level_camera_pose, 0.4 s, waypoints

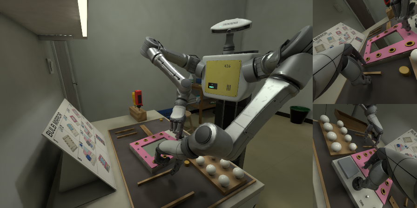R 101 368 641, -3 100 -6, -45 -7 -89, 23, tips 14 24 133, 16 79 135, 7 47 80, -11 43 71. L 17 377 434, -21 97 15, 79 26 -55, 27, tips 14 -21 134, 16 -81 135, 7 -47 81, -11 -43 71. Base. Camera 426, -1 29 96, 100 5 0
R525592410497600494455493411023t500500500i500500500m500500500r500500500 L504594358479597515579526445027t500500500i500500500m500500500r500500500 B500500500

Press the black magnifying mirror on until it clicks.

R525590411496600492454491411027t499498502r500500499 Li500499500m499500500r500500501
